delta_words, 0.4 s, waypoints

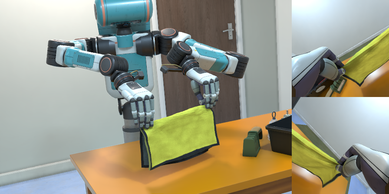R -24 320 1203, 12 98 -17, 56 -21 -80, 0, tips 16 42 122, 17 58 122, 3 52 125, -13 48 120, -28 51 106. L 173 319 1354, 12 98 -17, -56 21 80, 0, tips 16 -40 123, 21 -55 121, 7 -53 124, -12 -48 119, -28 -50 106. Camera 507, -2 20 98, 100 10 0

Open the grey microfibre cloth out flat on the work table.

R up 1 near 1 tipaway 0t507538474i503481493m502483491r500501500l500500500 L right 1 away 1t506460473i499523490m498515492r500500500l500500500
